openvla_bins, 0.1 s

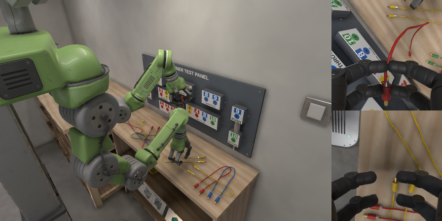R 72 245 995, 5 86 51, 61 -43 66, 25, tips 18 -20 130, 18 20 131, -18 20 131, -18 -20 131. L 91 -39 1013, 39 73 56, -92 33 20, 0, tips 19 8 130, 18 -5 131, -18 -11 129, -18 11 129. Base. Camera 805, -6 -86 -51

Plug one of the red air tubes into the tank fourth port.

128 128 128 128 128 128 50 128 128 128 128 128 128 128 128 128 128 128 128 132 110 114 135 140 122 0 128 128 128 128 128 128 128 128 128 128 128 128 128 128 128
